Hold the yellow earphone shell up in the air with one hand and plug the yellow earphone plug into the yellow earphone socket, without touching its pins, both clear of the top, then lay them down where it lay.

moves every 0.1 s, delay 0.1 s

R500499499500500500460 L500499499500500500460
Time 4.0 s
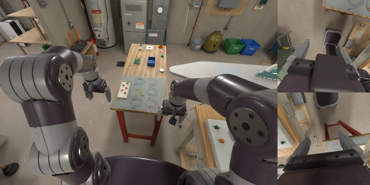C549 R540635322500600499401500512094e550536268 L449627350500600501599500488094e456536290

R499501501499503502460 L503502502500502500460
R497503505498507504460 L506506508501506500460
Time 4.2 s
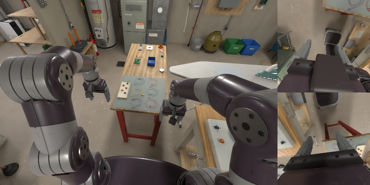C549 R540635322500600499401500512061e550536268 L449627350500600500599500487067e456536290

R494506510497512507500 L510510514502510500482
R491509515496517510500e501505524 L513513518502513501500
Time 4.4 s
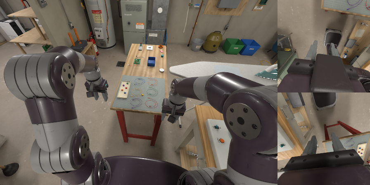C549 R539636324496600497402497519037e550536271 L451629352500600501598501482037e457536292

R491510518495520512500e503507528 L515516521502515501500
R490511519494522513500e504510528 L517519525503517500500
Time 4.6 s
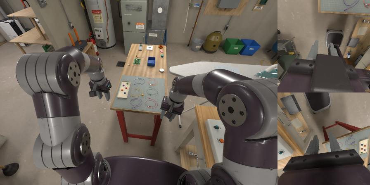C549 R537639327487599494406490533036e550538276 L454633357499600503596502471037e457538296

R490511519494522513500e505512526 L520522528504520500500
R490511519495522513500e506512524 L522524531504522500500
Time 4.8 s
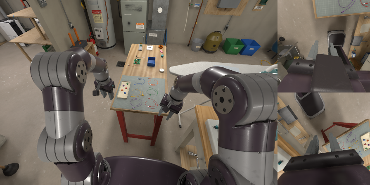C549 R534642332477597492414484549036e551540282 L458637362499600504591502459037e459541301

R490511518495522513500e507513523 L523526533504524499500
R490511519495523513500e507514522 L525528535505525499500
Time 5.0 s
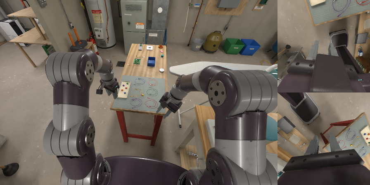C549 R532644336467594493425479563036e552542287 L463643370500600506582503444037e460545308

R490511520494523513500e508514522 L525529536505525499500
R490511520494522513500 L525529536505525498500
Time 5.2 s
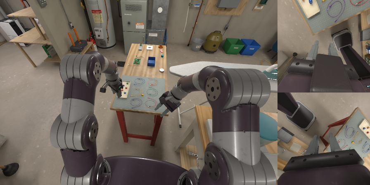C549 R530646340457590495440476576036e554545292 L468649378502600509570505429037e462551314

R490512519495522513500 L524530536505524498500
R491513519495523513500 L524531535505524498500
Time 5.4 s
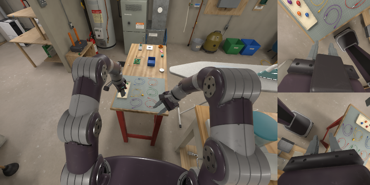C549 R527649345448586498455475586036e555549297 L473656386505599511556506417037e464558321

R492512520495523513500 L524531534504523498500
R492513519495523513500 L523530533504521498500
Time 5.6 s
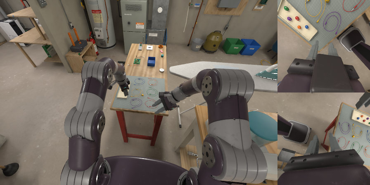C549 R525652349441580504473476593036e557552300 L478663393508599512540507409037e467566328

R492513520495523513500 L521529529504519497500
R492514520495522513500 L518528525504517497500
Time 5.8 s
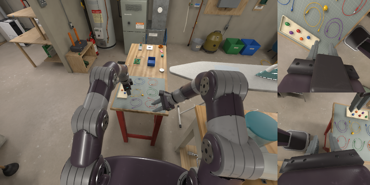C549 R523655354435575511492478597036e558556304 L483670400511599512526509404037e468575333

R492515520495522513500 L514526520503514498500
R492516519495523513500 L512523516503511498500
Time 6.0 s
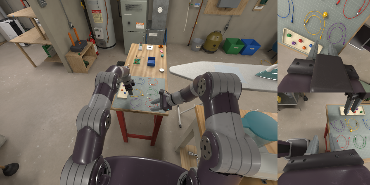C549 R521659358430569519510483598036e559560307 L487676406514598512514510401037e470585337

R492517519495523513500 L509520512502508499500
R493518518495522512500 L505518507502505499500
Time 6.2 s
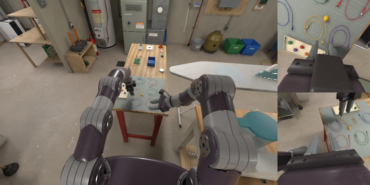C549 R520662363428563528528489595036e559565310 L489681409516598512507511401037e471593340

R495518514496517510500 L502512503
R496517508498512507500 L501504501501501500500
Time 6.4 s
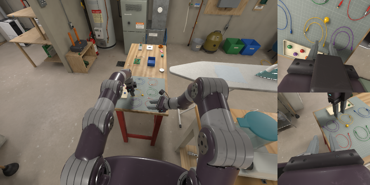C549 R518667367428559536543497590036e558570312 L490685410517598512504511401037e471599341

R498512503499507503500
hold
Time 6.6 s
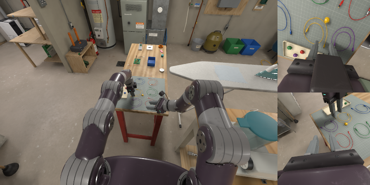C549 R518670368428556541549500587036e558574314 L490685411517598512503512401037e471601341

R500500499
hold
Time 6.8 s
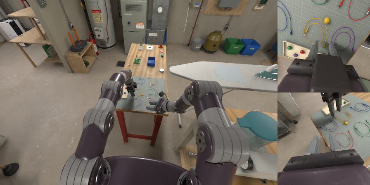C549 R518671369428556542550500586036e558576315 L490685411517598512503512401037e471601341

hold
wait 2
L500498498
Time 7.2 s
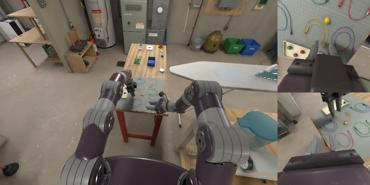C549 R518671369429556542550500586036e558576315 L490685411517598512503512401037e471601341

R500498498 L499498497
hold
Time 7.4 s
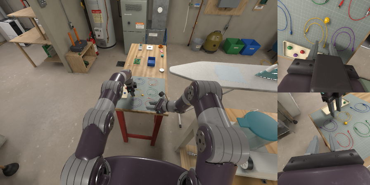C549 R518671369429556542550500586036e558576315 L490685411517598512503512401037e471601341

hold
hold
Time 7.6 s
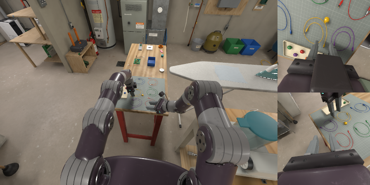C549 R518671369429556542550500586036e558575315 L490685411517598512503512401037e471600341

L499501498500501502479
L499503498500502505500
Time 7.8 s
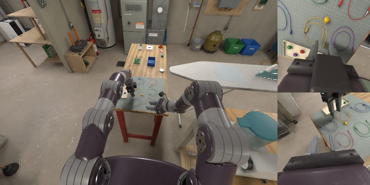C549 R518671369429556542550500586036e558575315 L490685410516598512503512401037e471600341

L498506498500503506500
L497509497500502505500
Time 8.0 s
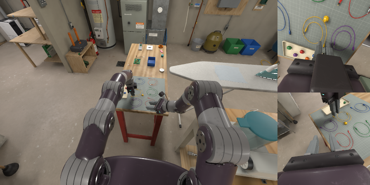C549 R518671369429556542550500586036e558575315 L490686410512599512500512401016e472601341

L498512497500501503500
L499512498
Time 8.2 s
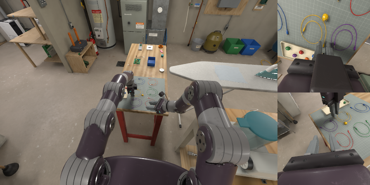C549 R518671369429556542550500586036e558575315 L489689410509599511499512401016e473603341

L499510498
L499507498
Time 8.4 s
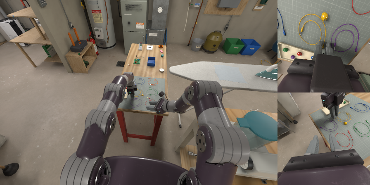C549 R518671368429556542550500586036e558575315 L489692410509599511498511401016e473606341

hold
hold
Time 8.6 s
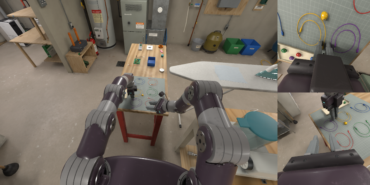C549 R518671368429556542550500586036e558575315 L489693410509599511498512401016e473607341

hold
L500500499500500500485
hold
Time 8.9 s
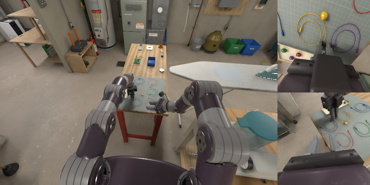C549 R518671369429556542550500586036e558575315 L489693410509599512498512401015e473607341

hold
hold
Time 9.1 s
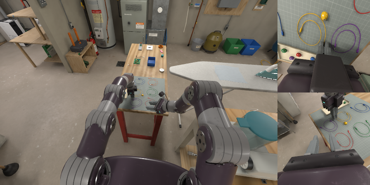C549 R518671369429556542550500586036e558575315 L489693410509599512498512401005e473607341

hold
hold
L500498497501506500500
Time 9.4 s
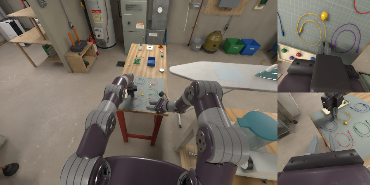C549 R518671369429556542550500586036e558575315 L489693410509599512498512401005e473607341

L500496497501514501500
L499495497502521502500
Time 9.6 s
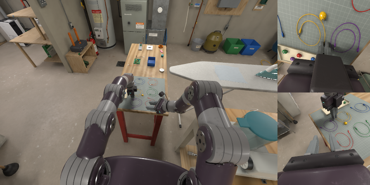C549 R518671369429556542550500586036e558575315 L489693409509599512492512401005e473606341

L499495496503525502500
L499497495503527502500
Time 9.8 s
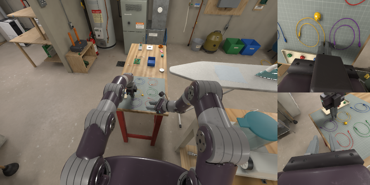C549 R518671368429556542550500586036e558575314 L489692409510599512474514404005e473605341

L498498496502528502500
L498499496502528501500
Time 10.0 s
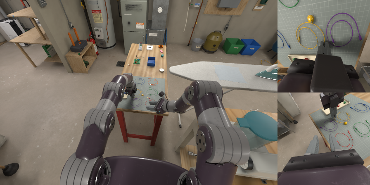C549 R518671369429556542550500586036e558575315 L489692408510599512455515412005e473603341

L498501497503526501500
L498502497503522500500
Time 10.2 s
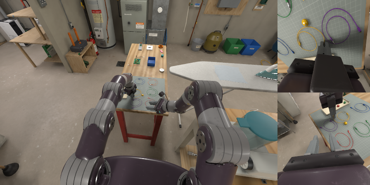C549 R518671369429556542550500586036e558575315 L488692408512599511437516424005e472603341

L498502497502516500500
L499501498501509500500
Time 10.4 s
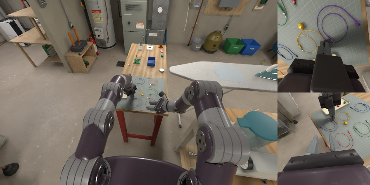C549 R518671369429556542550500586036e558575315 L488693407513599511426517435005e471603341

L500500499501503500510
hold
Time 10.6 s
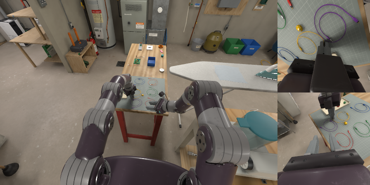C549 R518671369429556542550500586036e558575315 L488693407514599511423517439005e471604341

hold
hold
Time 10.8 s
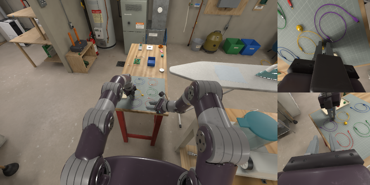C549 R518671369429556542550500586036e558575315 L488693408514598511423518439015e471603341

hold
hold
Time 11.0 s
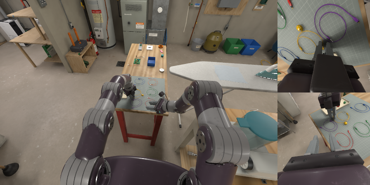C549 R518671369429556542550500586036e558575315 L488693408514598511423518439015e471603341

hold
L503489500500499500500
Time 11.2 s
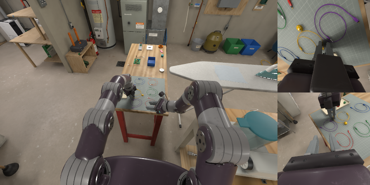C549 R518671369429556542550500586036e558575315 L488693408514598511423518439015e471603341

L506480501499495500521
L509479502498483500500
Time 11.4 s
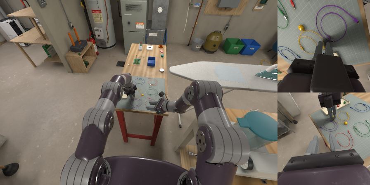C549 R518671368429556542550500586036e558575314 L489690408513598511424518437016e471602341

L511485502496470500500
L511490501495463499500
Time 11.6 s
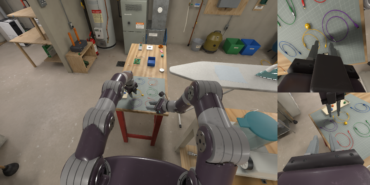C549 R518671369429556542550500586036e558575315 L491686409512599511436516425036e473600340

L510494500495461499500
L509496500496460498500
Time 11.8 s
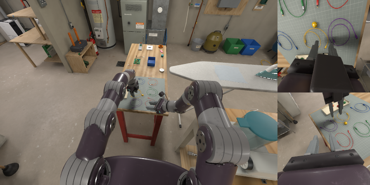C549 R518671369429556542550500586036e558575315 L493685409510599510460513409036e474601340

L510497498497460497500
L511498497497460497500
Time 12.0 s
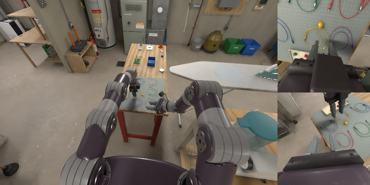C549 R518671368429556542550500586036e558575314 L495684409508599510489511401036e476602340

L511498498497460496500
L512499500498460495500
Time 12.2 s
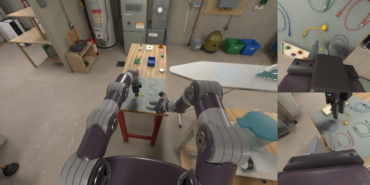C549 R518671369429556542550500586036e558575315 L498684409508599510520509402036e478602340

L512499500499460495500
L512500500500460496500
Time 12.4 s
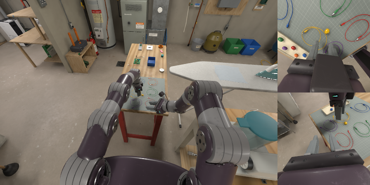C549 R518671369429556542550500586036e558575315 L500684409508599512549506413036e479603340

L512500500500461496500
L513501499501462495500
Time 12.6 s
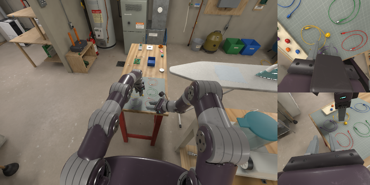C549 R518671369429556542550500586036e558575315 L503684410507599514573504432036e481603339

L512501500502464496500
L510501500502471497500
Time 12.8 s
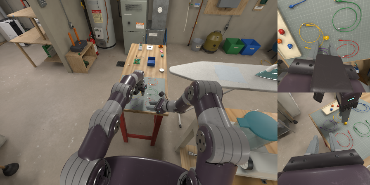C549 R518671369429556542550500586036e558575315 L506685410506598517589502455036e483603339

L507501500502479498500
L503501499501488499500
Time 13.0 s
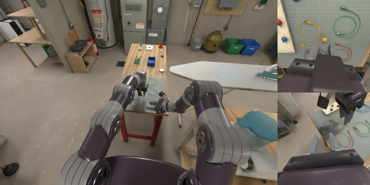C549 R518671369429556542550500586036e558575315 L508685410505598519596501474036e484603338

R499499499 L501500499
hold
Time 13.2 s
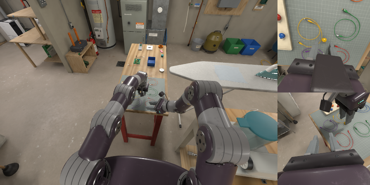C549 R518671369429556542550500586036e558575315 L509685410504598520598500481036e485604338

hold
hold
L500500501503501499489
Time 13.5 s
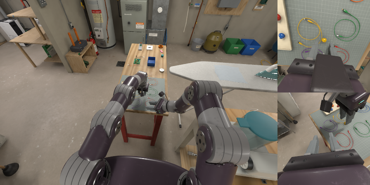C549 R517671369429556542550500586036e558575315 L509685411504598520598500480036e485604338

L501502503506501499500
L501504505507500499500
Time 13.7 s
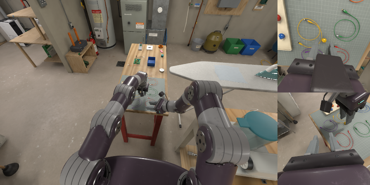C549 R517671369429556542550500586036e558575315 L509686411505597522598500480030e485603338

L502506507506500498500
L502509506504500499500
